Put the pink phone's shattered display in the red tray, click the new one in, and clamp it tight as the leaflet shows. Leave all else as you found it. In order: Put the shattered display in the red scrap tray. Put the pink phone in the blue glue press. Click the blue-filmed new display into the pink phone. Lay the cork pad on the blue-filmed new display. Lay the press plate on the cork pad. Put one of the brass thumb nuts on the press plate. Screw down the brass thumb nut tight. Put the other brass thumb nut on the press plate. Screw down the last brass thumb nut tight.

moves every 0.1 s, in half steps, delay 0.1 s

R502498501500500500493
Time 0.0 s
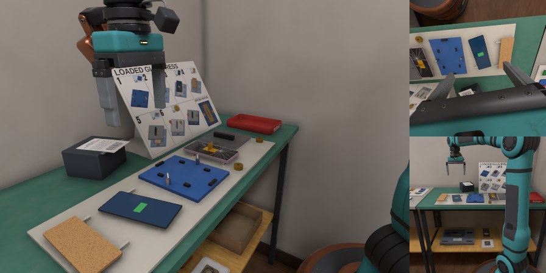C521 R472525350500600500457500410110

R509502512500510500500
R518510533500524500486
R533522560500544500500
R545532586500562500488
R553540605500576500500
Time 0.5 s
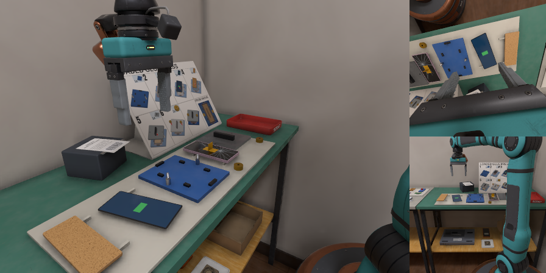C521 R475528356500600500443500418080

R557542612500584502487
R560544615500586500500
R560544617500588500487
R560546617502588500500
R558546618502588500487
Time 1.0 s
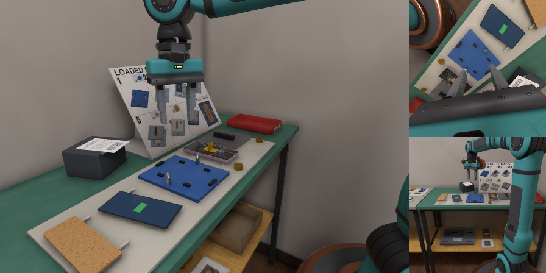C521 R487538381500600499405499470052

R558546618502586500500
R558546618502586500489
R558550616502586500500
R557558614501584498494
R552566601501574498500
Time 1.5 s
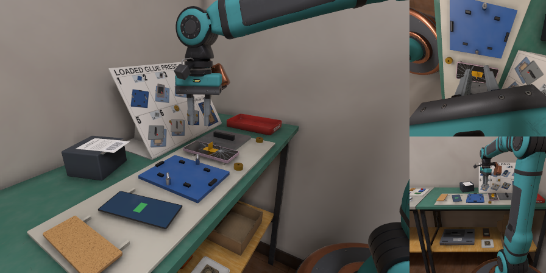C521 R499549405499600499405500531022

R541570581502560500500
R529564553502540500500
R515550529502522500500
R507534513
R503520503
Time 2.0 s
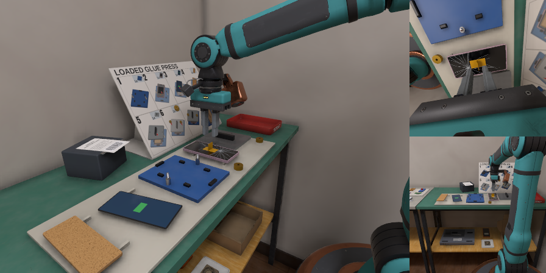C521 R504560416499600499417500556022

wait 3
R502498500
hold
hold
R504496499
hold
hold
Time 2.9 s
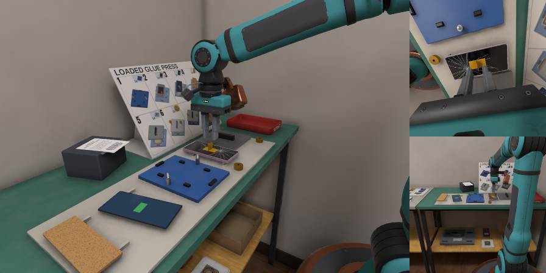C521 R504562416500600500417500556022

hold
R501500498
R500516498
R500532498502502500500
R500538498
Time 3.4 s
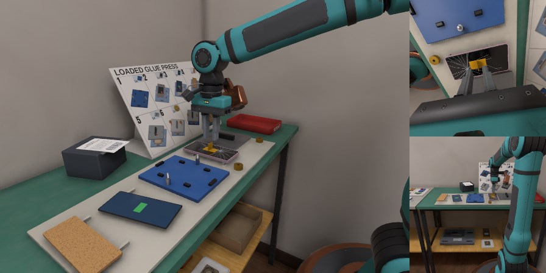C521 R504565416500600500418500557022

R500534498
R501524498500500500500
R502516500
R502506500
hold
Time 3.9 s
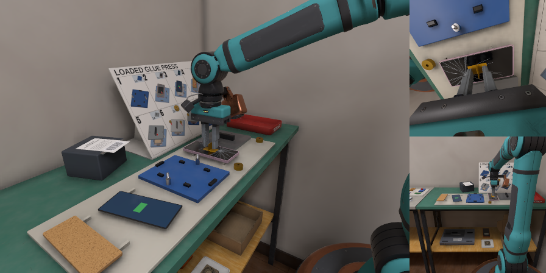C521 R504570416500600500418500557022

hold
R501498498500500500478
hold
hold
hold
hold
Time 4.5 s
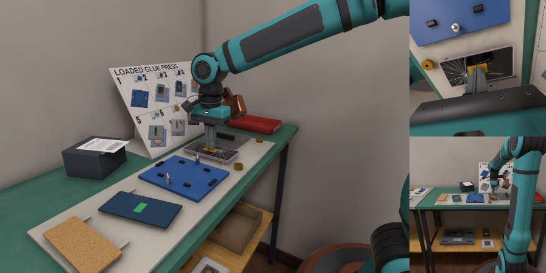C521 R504570416500600500418500557000

hold
R505474505
R512450516
R530434542
R549436571
R567452595500502500500
R577470609
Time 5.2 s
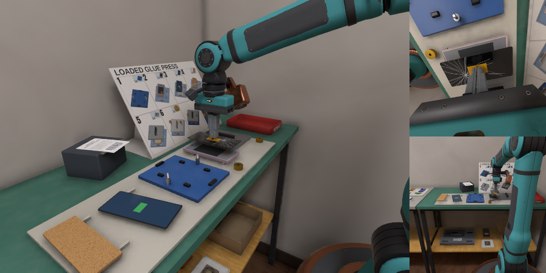C521 R509561424500600500418500557000

R583486616
R583494620
R583496620502502500500
R583498620
R583498620
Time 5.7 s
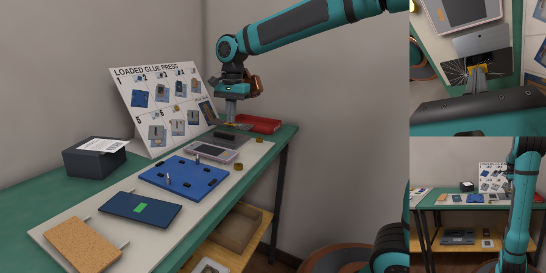C521 R524558445500600499418500558000

R583500620
R583500620
R583502618502502500500
R577508609
R567512595
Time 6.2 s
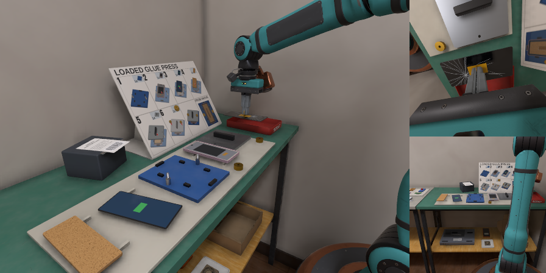C521 R541558470499600499419500558000

R549518569
R532520542
R517516521
R508510506
R502504501
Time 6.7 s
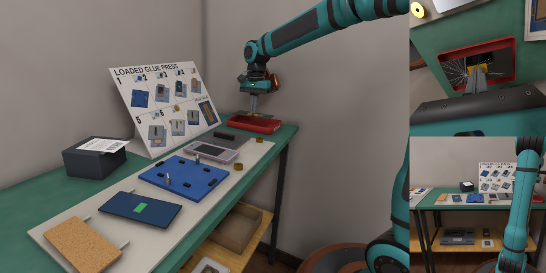C521 R550562484499600500419500559000

hold
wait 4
R499498496
hold
hold
hold
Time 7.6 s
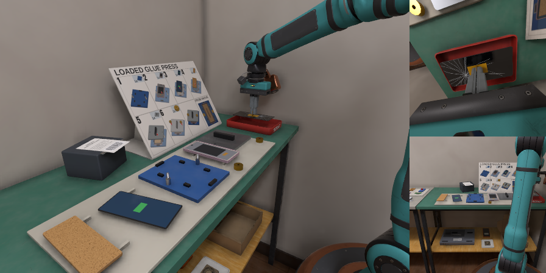C521 R550563484500600500419500559000

R499512496
R497528495
R497544495
R499548494
R501544496
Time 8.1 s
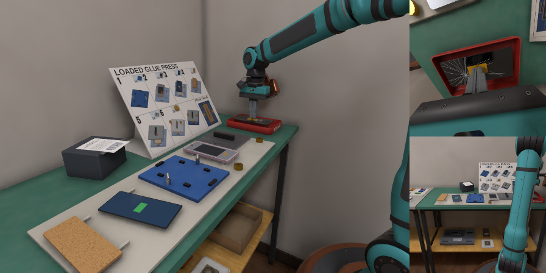C521 R550569484500600500419500559000

R501536496
R501524498
R501514498
hold
hold
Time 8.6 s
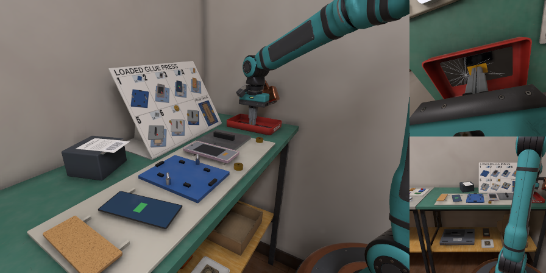C521 R550574484500600500419500559000

hold
R500498498500500500514
hold
hold
hold
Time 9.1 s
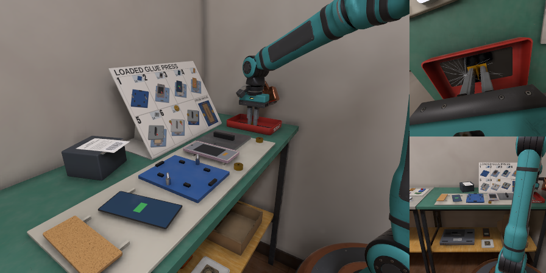C521 R550575484500600500419500559014

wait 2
R499476496
R495454489500494500508
R480434468500480500500
R464428443500462500510
R448440418500446500500
R436460402500434500510
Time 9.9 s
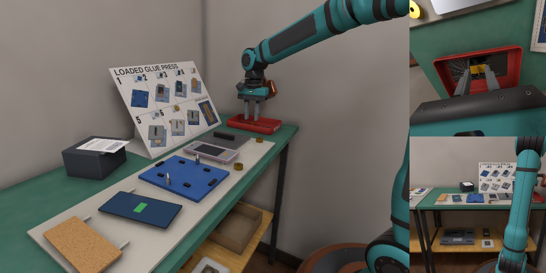C521 R546565478500600500412500548032

R430478393500430500500
R427490390500426500509
R427496388500426500500
R427496388498426500510
R427498388498426500500
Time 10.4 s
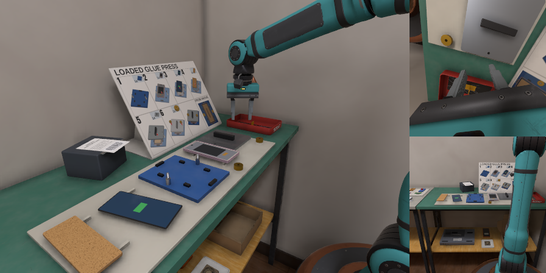C521 R533561459501600501400501504051

R427498388499426502509
R429498387499426502500
R429500387499426502510
R427502388498426500500
R429504391498426500506
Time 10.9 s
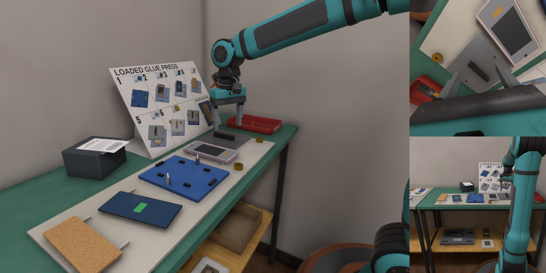C521 R518561436501600501412501453080

R437510404498436500500
R448514420499448502500
R465518447499464502500
R480518468499478502500
R491514486
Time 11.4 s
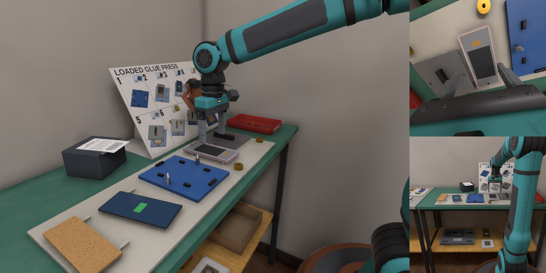C521 R505564417500600501441501419086

R497510495
R500504498
hold
hold
hold
hold
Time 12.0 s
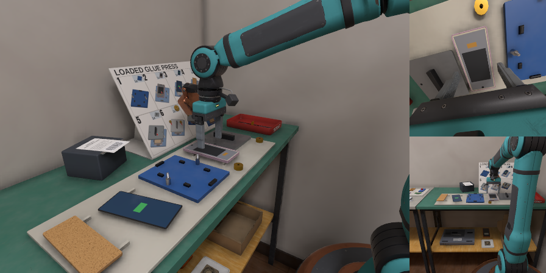C521 R504566416500600500443500418086

hold
R502498500
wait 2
R504516499
R504532499
R504540499
R502534500
R502522500
